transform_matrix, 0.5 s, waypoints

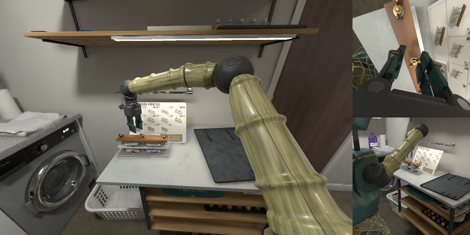R 786 111 185, 0 0 -100, 71 -70 0, 34. Base. Camera 141 -17 539, 89 -16 -42, -18 -98 0
matrix: 0.703 0.712 0.000 0.786 0.712 -0.703 -0.003 0.111 -0.002 0.002 -1.000 0.185; gripper: 0.034
base: 0.000 0.000 0.000

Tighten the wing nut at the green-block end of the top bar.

matrix: 0.115 0.993 0.006 0.790 0.993 -0.115 0.005 0.129 0.005 0.005 -1.000 0.187
